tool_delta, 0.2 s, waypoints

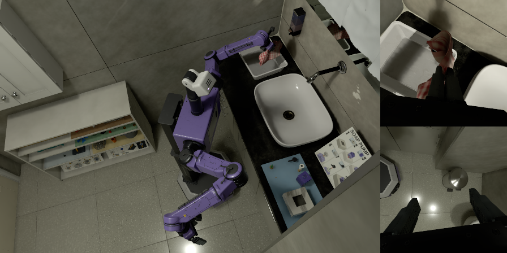R -158 1384 178, 42 90 -11, 43 -30 -85, 94. L 350 1414 1336, 46 82 34, 60 0 -80, 7. Base. Camera 1705, -12 87 48, 99 14 0

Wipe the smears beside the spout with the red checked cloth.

R500500500500500500500 L511548455497509504499 B500500500
